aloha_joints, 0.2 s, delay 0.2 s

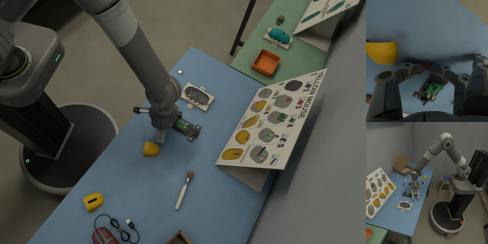R joints -12 41 -14 110 11 38 -123, 572 8 10, 0 3 -100, -11 99 3, 10, tips 0 -19 158, 30 113 166, 0 15 160, -30 113 167. Torso joints 746. Camera 660 -359 861, -2 44 -90, 97 22 9
[-0.202, 0.707, -0.248, 1.914, 0.196, 0.655, -2.148, 0.07, 0.000, -0.019, 0.158, 0.030, 0.113, 0.166, 0.000, 0.015, 0.160, -0.030, 0.113, 0.167, 0.746]

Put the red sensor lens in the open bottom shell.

[-0.291, 0.689, -0.311, 1.899, 0.264, 0.686, -1.901, 0.00, 0.000, -0.016, 0.156, 0.030, 0.109, 0.169, 0.000, 0.010, 0.158, -0.030, 0.106, 0.171, 0.746]
